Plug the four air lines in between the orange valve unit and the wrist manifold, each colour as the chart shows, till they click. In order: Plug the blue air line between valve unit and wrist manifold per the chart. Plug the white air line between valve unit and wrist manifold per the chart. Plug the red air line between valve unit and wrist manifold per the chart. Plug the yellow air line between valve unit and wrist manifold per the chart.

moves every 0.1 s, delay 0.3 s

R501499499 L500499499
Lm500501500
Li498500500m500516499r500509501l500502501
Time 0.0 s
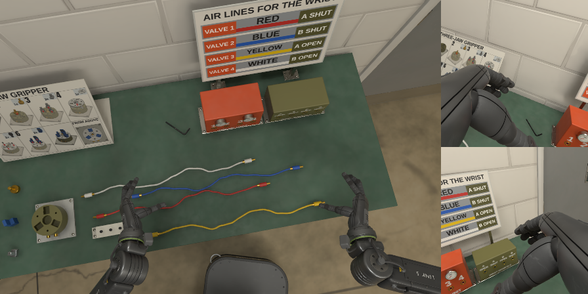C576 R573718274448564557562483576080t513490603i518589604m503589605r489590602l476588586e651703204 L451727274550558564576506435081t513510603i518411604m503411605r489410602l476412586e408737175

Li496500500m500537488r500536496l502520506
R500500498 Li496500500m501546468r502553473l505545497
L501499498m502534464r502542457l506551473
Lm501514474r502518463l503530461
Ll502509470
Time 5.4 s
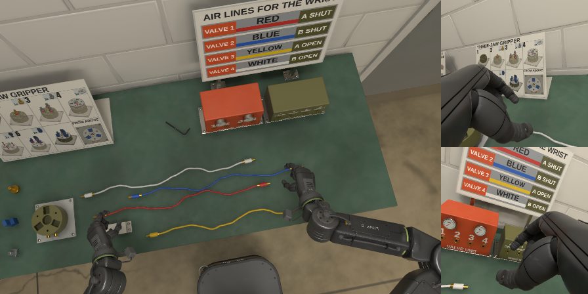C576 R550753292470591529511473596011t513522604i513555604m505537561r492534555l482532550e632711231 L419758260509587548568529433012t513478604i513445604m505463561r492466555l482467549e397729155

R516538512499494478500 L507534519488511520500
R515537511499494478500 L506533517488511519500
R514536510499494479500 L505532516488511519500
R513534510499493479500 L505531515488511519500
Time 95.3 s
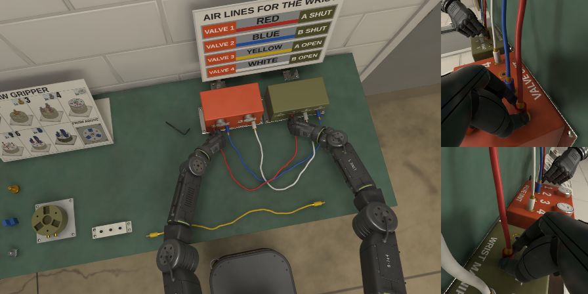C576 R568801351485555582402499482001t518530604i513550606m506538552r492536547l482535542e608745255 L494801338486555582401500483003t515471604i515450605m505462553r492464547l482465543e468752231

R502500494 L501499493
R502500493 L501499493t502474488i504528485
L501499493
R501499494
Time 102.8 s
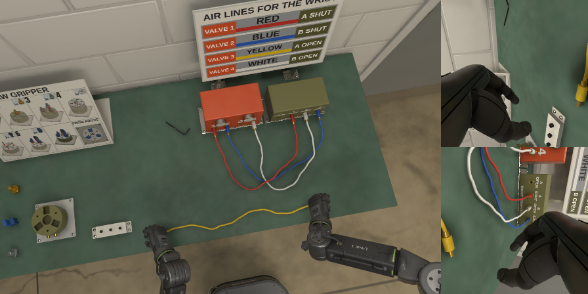C576 R586787272565571527457506590016t513519605i513560606m506536563r492534556l482532550e629715217 L440787245429571501492494401017t512481604i513440605m506463562r492466555l482467550e460780153

R500548499 L501549499
R501544498e485525503 L501545499501500500500
R500538498 L501539499
R500529499 L500529499
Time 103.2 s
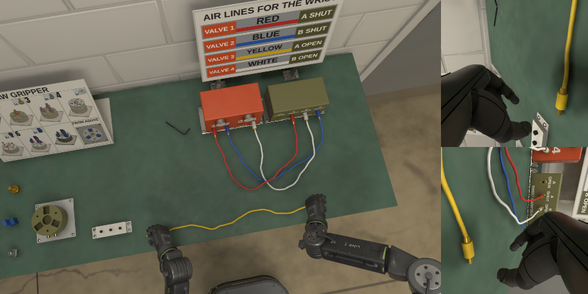C576 R587800272566571526458506590016t513519605i513560606m506536563r492534556l482532550e626722218 L441800245429571501492494400017t512481604i513440605m506463562r492466555l482467550e465783149

R500522499 L500522498
R500515499 L500515498
R500510498 L500511499
R500506499
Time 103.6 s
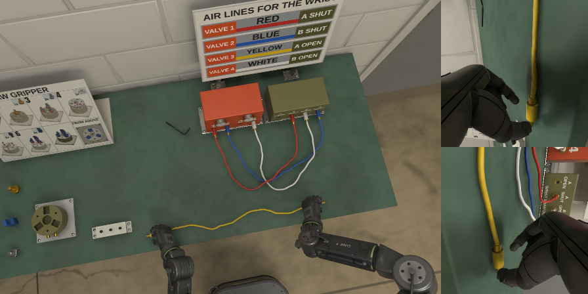C576 R587811272566571527457505590016t513519605i513560606m506536563r492534556l482532550e622728219 L441811245429571501492494400017t512481604i513440605m506463562r492466555l482467550e467783147

hold
R500501499
hold
hold
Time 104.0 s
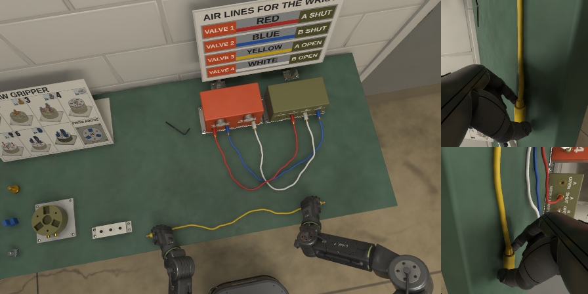C576 R587813272565571527457505590016t513519605i512560606m506536563r492534556l482532550e621730219 L441814245429571502492495400017t512481604i513441605m506463562r492466555l482467550e467784147

Rt500505500i501494500 Lt500495500i500505500
hold
Rt500505500i501493500 Lt500495500i500506500
Rt500505500i501492499 Lt500496500i501506500
Rt500504500i501491499 Lt500496500i501507500
Rt500504500i501492500 Lt500496500i501507500
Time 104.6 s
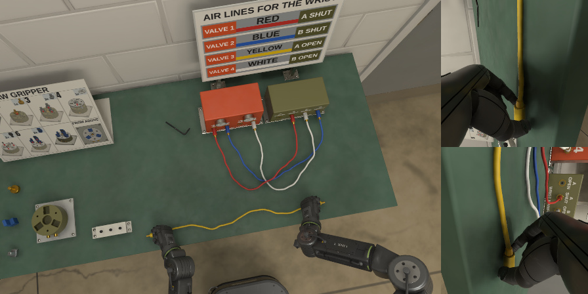C576 R587813272565571527457505590011t513523605i512557606m506536563r492534556l482532550e621730219 L441814245429571502492495400012t512477605i512443606m506463562r492466555l482467550e467784147

Ri501495500 Lt500496500i501508499
Rt501511497i502488496m500500499r500500499l500501499 Lt500495499i501508498
Rt502521491i504478489m500500497r500500497l500500498 Lt501484494i503518493m500500498r500500498l500499499
Rt503529486i506471484 Lt503474488i505527486m500500497l501500498
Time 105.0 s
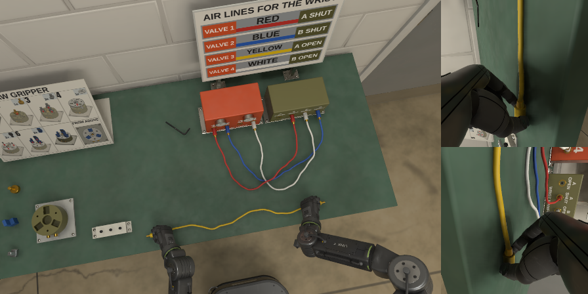C576 R587813272565571527457505590005t513526605i513552607m506536563r492534556l482532550e621730219 L441814245429571502492495400006t513474605i513448607m506463562r492466555l482467550e467784147

Rt503527487i505472485m500500497l501500498 Lt504471486i506529484r500500498l501500498
Rt503527487i505471485m500500497r500500498l501501498 Lt504471486i506529484m500500497r500500498l501500498
Rr500500498 Lr500500498l500500498
Rm500500497r500500498l500500498 Lm500500497r500500498l500500498
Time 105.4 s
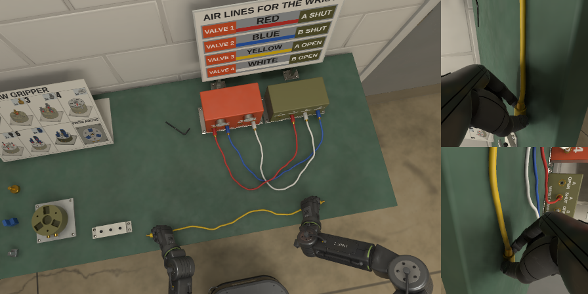C576 R587813272565571527457505590001t513529604i514550605m506536560r492534553l482532548e621730219 L441814245429571502492495400003t512472604i513451606m506463560r492466553l482467548e467784147

Lr499500498l500500498
Rm500500497r500500498l500500498
R501498499 L500498499m500500498r500500498l500499498
R501494499m500500498r500500498l500501498 L500494499
R500488500 L500487500500501500500
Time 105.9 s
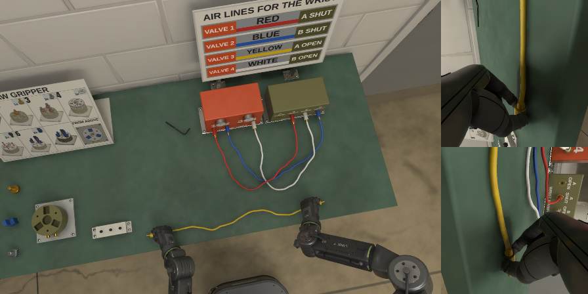C576 R587813272565571527457505590001t513529604i513550606m506536555r492534550l482533545e621730219 L441814245429571502492495400003t512472604i513451606m506463556r491466550l482467545e467784147

R499479501501499500500t502520492i504478490m500501499r499501498 L500479502t503479491i504522490m500500498r500499498l500499499
R499471503501498500500t502512496i503486495l500501499e507483501 L499471503501503501500t502487496i502514495
R499464504502496499500e510478500 L499464504501504501500t502486495m500499498l500499499
R499458506502494499500r500501499e512475499 L499458506502507502500r499499499
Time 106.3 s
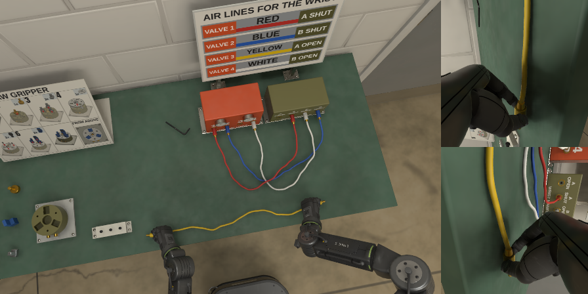C576 R587811272565571527457505590002t513529604i513550606m506537553r492534548l482534543e622729219 L441811246429571502491495401003t512472604i513451606m506463554r492466548l482466544e466783147

R497453506503491498500e516474496 L500453507502509502500
R497451507503489498500e518472494 L500451508502511503500
R496451506503487498500t502516494i501483493r500501500e517473493 L501451508502513503500
R496454506503487497500t503519492i502480491e517474492 L501454507502513504500
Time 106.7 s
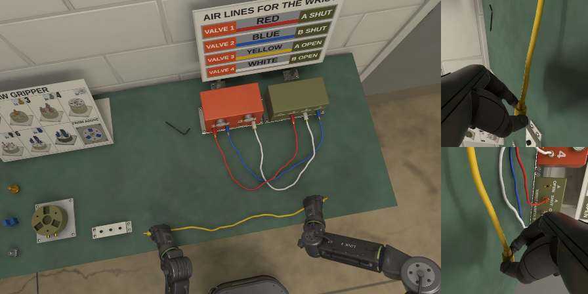C576 R586799274564570533452503588003t513528604i515550606m506537553r491535547l482535543e626721218 L441799248429569508485496401004t513472604i513450606m506462552r491464547l482465543e463782149

R495458505503486497500t503516494i502483493e515478492 L502459506502514504500t503484495i503516494
R495464504502487497500t502515495i503485494e512481493 L502465505501513504500t503486496i503515495e486493504
R496470503502488497500t501513496i502486495e510484493 L503470504501512503500e484490507
R497476502502490497500e506488495 L502475503500510503500
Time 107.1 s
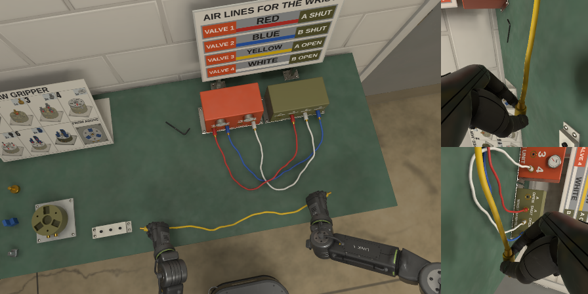C576 R584782277560566545438502579003t514528604i514550606m506537553r492536547l482535543e632713215 L441782251428566521470497405004t513472604i513450606m506462552r491464547l482465543e456779152

R497481501501492498500 L502481503500508502500t501485495i501515494
R497486501501494498500i502487495 L501486502500506502500
R498489500501496499500 L501490501500505501500
Re503501498 L501493500
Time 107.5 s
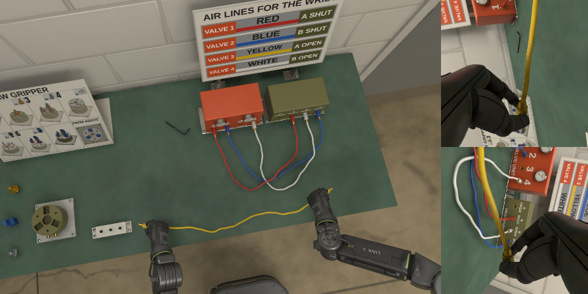C576 R583775278557564552431503572003t514527605i513550605m506537553r492536547l482535543e635708213 L442775253428564528461496408004t514473605i514450606m506462552r491464547l482465543e452777154

R500496499
R500498499500499500500
hold
hold
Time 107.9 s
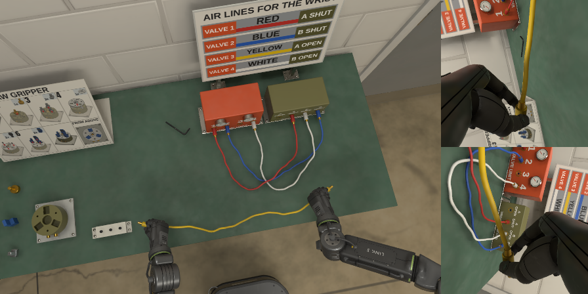C576 R583773279555563555428503570003t514527605i513550605m506537553r492536547l482535543e636707212 L442773253429563531457496410004t514473605i513451606m506462552r491464547l482465543e450776155

Rt500514495
hold
B501500500
B507497500
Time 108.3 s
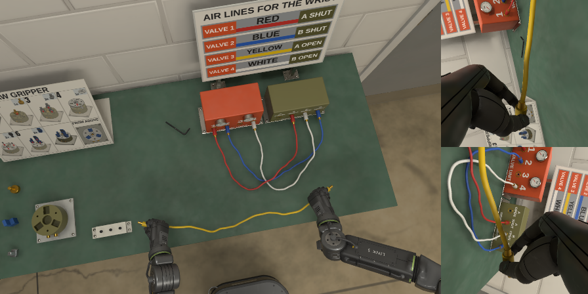C576 R583773279555563555428503569003t514528604i513550605m506537553r492536547l482535543e637708212 L442773253429563531457496410004t514473605i513451606m506462552r491464547l482465543e450776155

B518493500
B530489500
B540485500
B547482501
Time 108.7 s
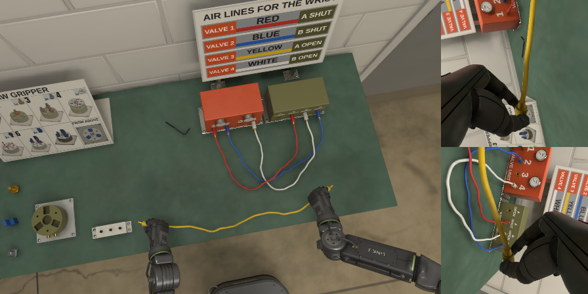C576 R583772281555563555428503569003t514528604i513550605m506537553r492536547l482535543e637708215 L443772255429563532457497410004t514473605i513451606m506462552r491464547l482465543e451776158

B551480501
B550481500
B547482500
L500498495501500500500 B540485500
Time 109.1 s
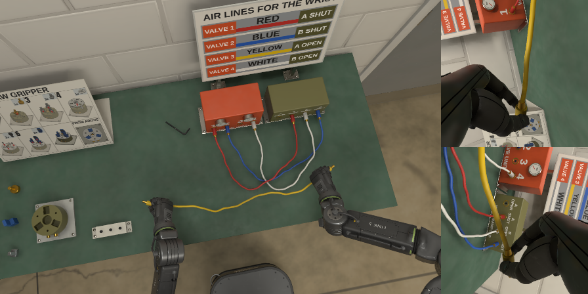C576 R586773302555563555428503569003t514528604i513550605m506537553r492536547l482535543e640708235 L446773276429563531457496410004t514473605i513451606m506462552r491464547l482465543e454776177

L499498496 B531488500
B520493500
hold
hold
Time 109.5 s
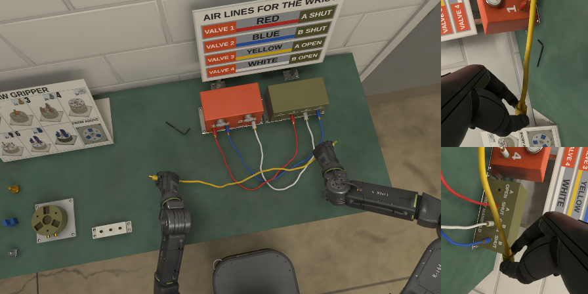C576 R590773319555563555428503569003t514528604i513550605m506537553r492536547l482535543e644708252 L450773294429563531457496410004t514473605i513451606m506462552r491464547l482465543e457776194

hold
hold
hold
hold
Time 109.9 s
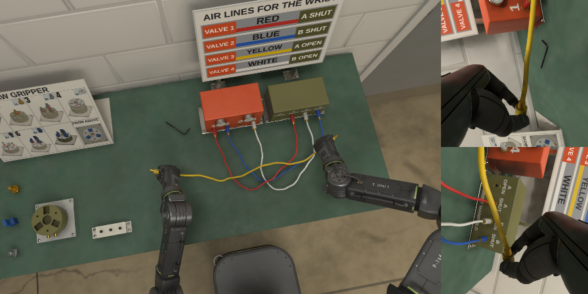C576 R590772320555563555428503569003t514528604i513550605m506537553r492536547l482535543e644707254 L450772294429563532457497410004t514473605i513451606m506462552r491464547l482465543e457776196

Rt499514495i502486495
hold
hold
hold
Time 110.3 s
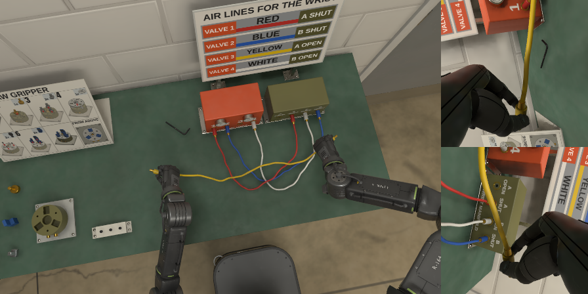C576 R590773321555563555428503569003t514528604i513550605m506537553r492536547l482535543e644708254 L450773296429563531457496410004t514473605i513451606m506462552r491464547l482465543e458776196

hold
hold
hold
hold
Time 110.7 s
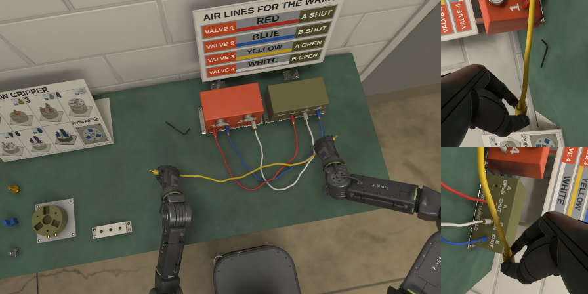C576 R590773321555563555428503569003t513528604i513550605m506537553r492536547l482535543e644708254 L450773295429563532457496410004t514473605i513451606m506462552r491464547l482465543e458776196

hold
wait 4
Lt500485495
R500498498 L501499498
R499497498501499500500 L504497498500501500500
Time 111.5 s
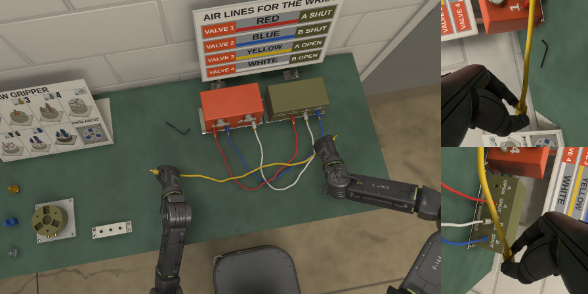C576 R590773321555563555428503569003t513528604i513550605m506537553r492536547l482535543e644708254 L450773295429563531457496410004t514473605i513451606m506462552r491464547l482465543e458776196

R498495497501497499500 L508495499501503501500
R496493496501495499500t502513496 L512493499501505502500
R494491494502493499500 L517491499501507502500
R492488492503491498500 L522489499502509502500
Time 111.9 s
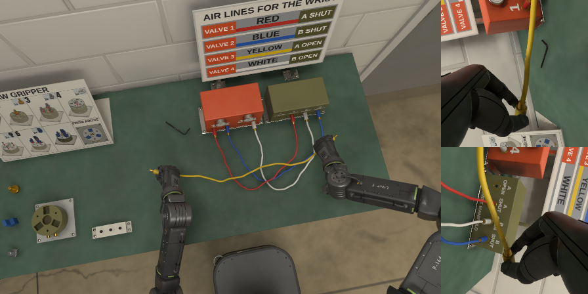C576 R590772321555563555427503569003t512528604i513550606m506537553r492536547l482535543e644707254 L450772295429563532456496410004t513472605i513450606m506462552r491464547l482465543e458776196

R490486491503489498500 L528486499502511503500
R489483490504487498500e511501491 L534483498503514503500
R488482489504485498500e511504490 L538482498503515504500
R488482489505485498500e513503489 L540482499504516504500t502484494i503516494
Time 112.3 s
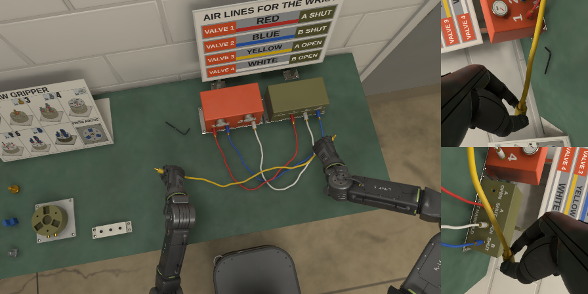C576 R588769320551561561422503563003t513528604i513550605m506537553r492536547l482535543e646706253 L456769295430561538450497414004t513472605i513450606m506462552r491464547l482465543e458776196

R488483489505484498500e511498490 L541483499504516503500t502481492i504519492
R487484489505484498500e510496491 L540484500504516503500t502478491i504521491
R486485489505484498500 L540486500504516503500t503476490i505524489
R486486489505484499500 L541487500504516503500t503473488i505527487
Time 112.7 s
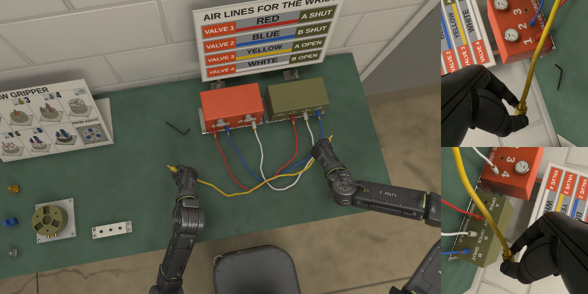C576 R584764317543557571414502550003t513528604i513550605m506537553r492536547l482535543e650707249 L468764296435556551437497423004t513472604i513451606m506462552r491464547l482465543e458775198

R486488489505484499500 L542489500504516502500t504471486i506529485
R486490489504484499500 L542490500504516502500t503474488i505526487
R486492490504484500500 L543492501504517502500t504472487i505527486
R485495490504484500500 L542494502503517502500t505471486i506529484
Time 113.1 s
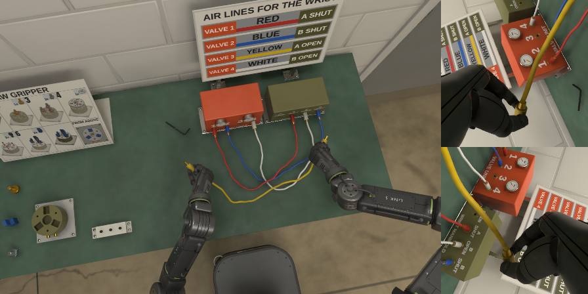C576 R579759314530552580406502534003t513528604i513550605m506537553r492536547l482535543e653706246 L481759296443552564424498435003t512472604i513451606m506462552r491464547l482465543e459775200

R485498492504484500500 L543498503503517501500e509501510
R484502493504484500500 L543502505503516501500e510502510
R484508495503485500500 L543508507503516500500e511503508
R484514498503485501500 L542514509503516500500
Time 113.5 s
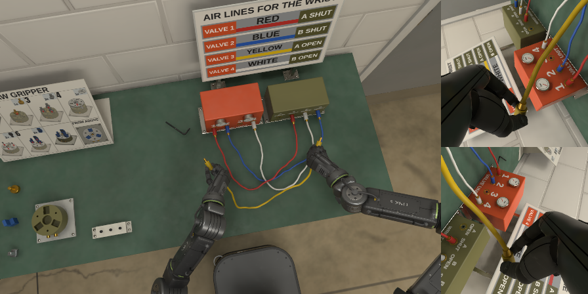C576 R574757311516548586402501518003t513528604i513550605m506537553r492536547l482535543e654706244 L495757297454548575414498449003t512472604i513451606m506462552r491464547l482465543e460774203

R484522501502485501500 L540522512502515499500
R484530507501486501500 L536531517501514499500
R484539512500488500500t502517494i503484494 L531539522500512499500
R485546519498490500500t502520492i503481492 L524546527499511499500
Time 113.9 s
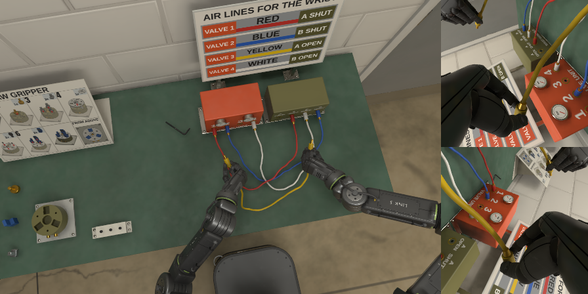C576 R569760311501544590400501501003t513528604i513550605m506537553r492536547l482535543e654710245 L510760300468545583406499465003t512472604i513451606m506462552r491464547l482465543e464775205

R486551524497492500500t502523491i504478490 L517551531497509499500
R487553529495494500500t503525489i500475487 L510553534496506498500
R488551532493496499500t508525488i497474485 L504552536493504498500
R490549535491498499500t513526488i502472484 L500549537491503497500
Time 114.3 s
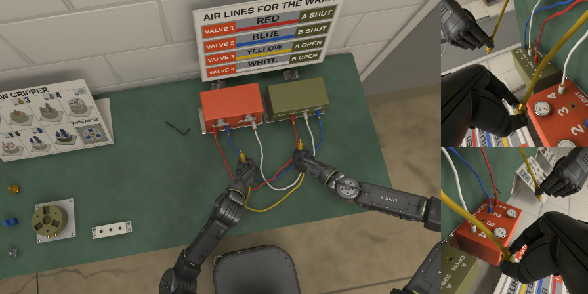C576 R563772315489545589401500488001t512529604i522548606m506537553r492536547l482535543e649719249 L520772307479545587403499477003t512472604i513451606m506462552r491464547l482465543e467775209

R491543535489499498500t515526487i504473485 L496544536490502498500
R492538534488499498500t515527487 L494538535489501497500e512480534
R493530531489500498500 L493531531489500498500
R494524527489500498500i505474486 L493524527489500498500
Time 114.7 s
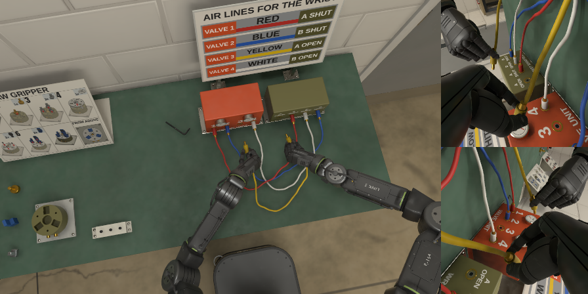C576 R560789326485552584401500483001t507530603i514549605m506537553r492536547l482535543e640731254 L523789319485552584402500482003t512472604i513451606m506462552r491464547l482465543e469771217

R495518522491500498500 L494518522490500498500t506471486i506528485
R496512517492500498500t500529486 L496513517491500498500
R497508513494501499500 L496509513493500499500
R497504509496501499500t496527487 L498505508495500499500
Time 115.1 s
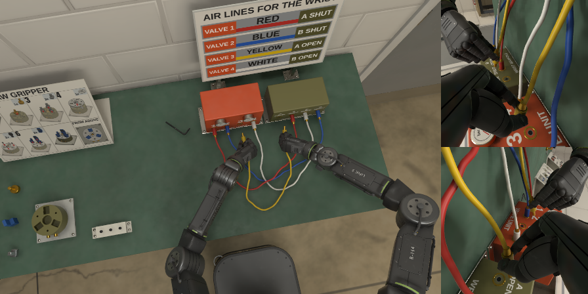C576 R558799336486562577402500482002t520529604i513549605m506537553r492536547l482535543e629734260 L521799329486562577401500483003t512472604i513451606m506462552r491464547l482465543e474764226

R498502505t495524489i505477488 L498502504
R499500502499500499500t493516494i503484494m500501499 Lt504478491i504521491r500499500
Rt492512496i502488496 Lt503486495i502513495
Ri502487495
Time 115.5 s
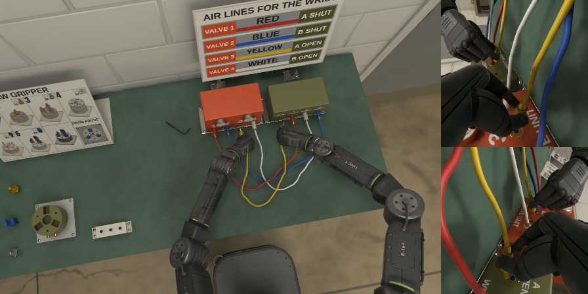C576 R557803340487568572402500482001t521529604i513549605m506537553r492536547l482535543e623734262 L520803334487568572401500483003t513472604i513451606m506462552r491464547l482465543e477761231

R499499498t498513495
hold
hold
hold
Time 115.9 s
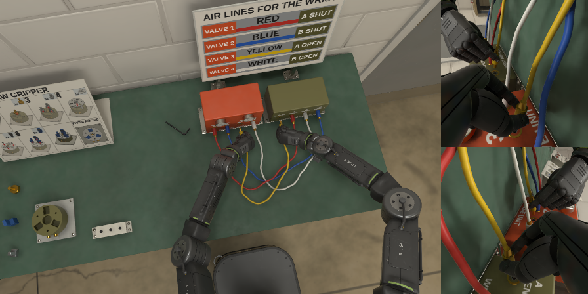C576 R557803341487568572402500482003t513528604i513550606m506538552r492536547l482535543e622734262 L520803334487568572401500483004t514472604i513450606m506462552r491464547l482465543e477760231

R499499498
L499499498
R499499498
hold
hold
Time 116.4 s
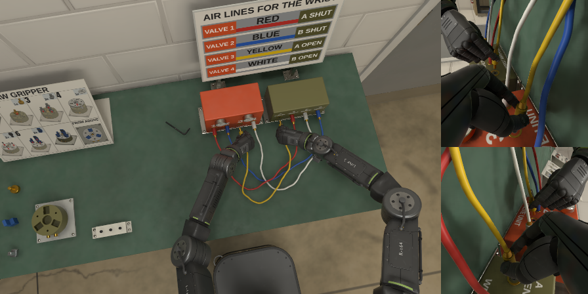C576 R557803341487568572402500482004t513528604i513550605m506538552r492536547l482535543e622734262 L520803334487568572401500483004t514472604i513450606m506462552r491464547l482465543e477760231

hold
hold
Lt501486495
hold
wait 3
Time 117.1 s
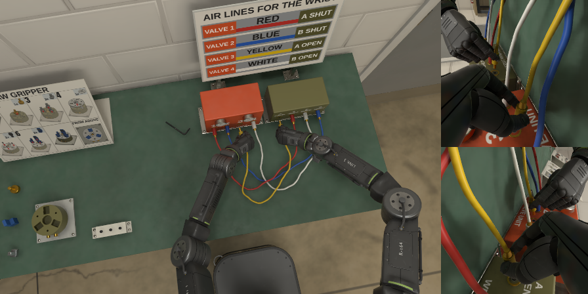C576 R557803341487568572402500482004t513528604i513550605m506538552r492536547l482535543e622734262 L520803334487568572401500483004t514472604i513450606m506462552r491464547l482465543e477760231

hold
hold
Rt502514495
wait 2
Lt500486495i503515494
hold
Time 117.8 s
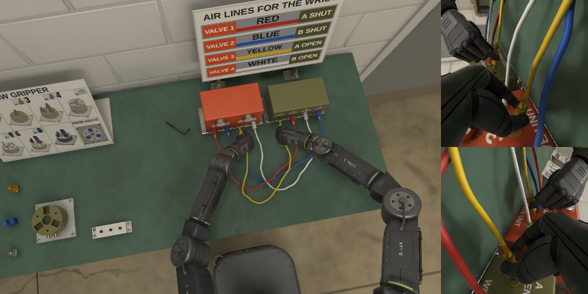C576 R557803341487568572402500482004t513528604i513550605m506538552r492536547l482535543e622734262 L520803334487568572401500483004t514472604i513450606m506462552r491464547l482465543e477760231

hold
hold
hold
R498498501 L500498501
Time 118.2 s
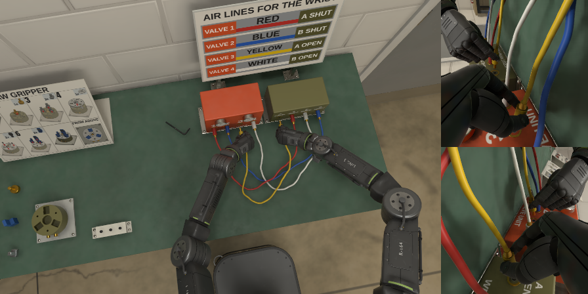C576 R557803341487568572402500482004t513528604i513550605m506538552r492536547l482535543e622734262 L520803334487568572401500483004t513472604i514450606m506462552r491464547l482465543e477760231

R498498503 L500498503
R497498505 L499497506
R498498506 L499498506
R498499506 L499498506t503485495i501514495
